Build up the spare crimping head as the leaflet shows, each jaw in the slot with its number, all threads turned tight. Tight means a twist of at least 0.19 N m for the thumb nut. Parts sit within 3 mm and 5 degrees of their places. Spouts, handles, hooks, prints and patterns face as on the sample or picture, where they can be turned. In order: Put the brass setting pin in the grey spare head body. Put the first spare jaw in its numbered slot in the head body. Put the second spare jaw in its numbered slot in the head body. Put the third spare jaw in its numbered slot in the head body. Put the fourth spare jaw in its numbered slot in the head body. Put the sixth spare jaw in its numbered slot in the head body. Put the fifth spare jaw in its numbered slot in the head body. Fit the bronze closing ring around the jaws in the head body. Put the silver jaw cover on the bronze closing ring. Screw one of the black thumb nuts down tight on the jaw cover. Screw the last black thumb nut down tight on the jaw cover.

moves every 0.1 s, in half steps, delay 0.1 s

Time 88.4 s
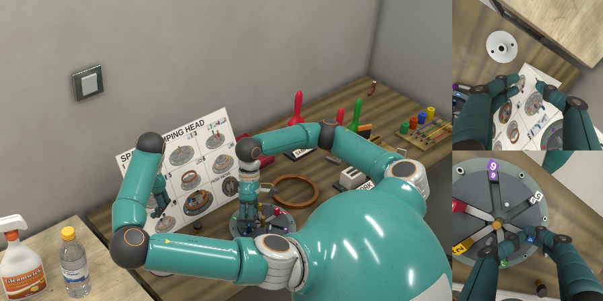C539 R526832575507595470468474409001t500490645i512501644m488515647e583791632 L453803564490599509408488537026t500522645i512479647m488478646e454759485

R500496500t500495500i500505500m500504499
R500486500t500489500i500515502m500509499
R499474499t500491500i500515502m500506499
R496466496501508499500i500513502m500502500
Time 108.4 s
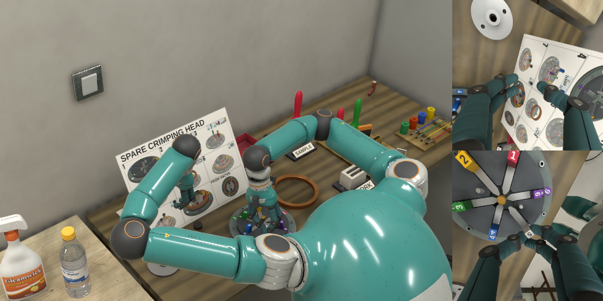C539 R536827567517598486589479459000t500492645i512512647m488501644e577780629 L469804576480594526422469554029t500524645i512477647m488477646e454759492

hold
R500500503500498500500
R500502506503496500500
R499506507503496500500
R499508507501496501500
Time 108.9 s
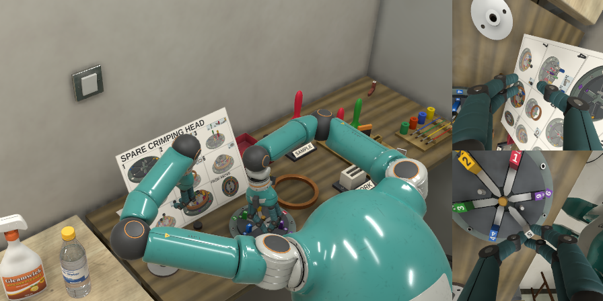C539 R536827568517598487589479460000t500492645i512512647m488501644e577780629 L469804576480594526422469554029t500524645i512477647m488477646e454759492

R499508504501498501500
R501508501
R501510499
R500510500
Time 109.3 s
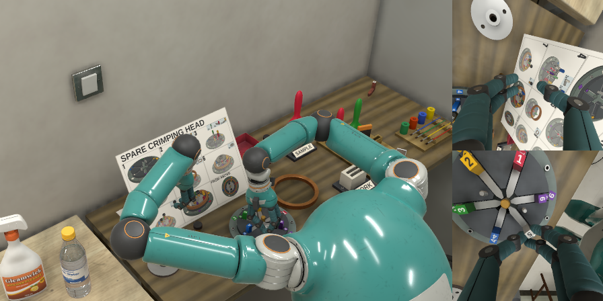C539 R536829569517598488590480462000t500492645i512512647m488501644e578781629 L469804576480594526422469554029t500524645i512477647m488477646e454759492

R500510500
R500510500
R500510500
R500510500
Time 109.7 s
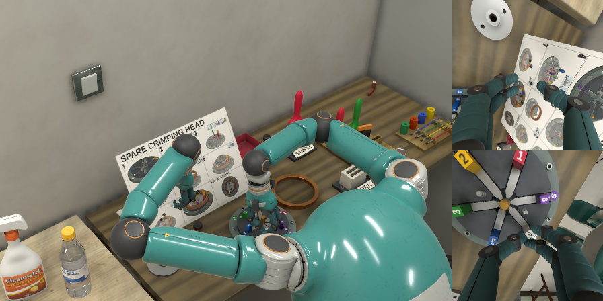C539 R536831569517598488590480461000t500492645i512512647m488501644e578782629 L469804576480594526422469554029t500524645i512477647m488477646e454759492

R500508500
hold
R500500500
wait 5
Rt500505498i500490496m500499499
Rt500501500i500499500m500499500 L501500501500502500500
Rt500499500i500501500m500501500 L510502507499510501500
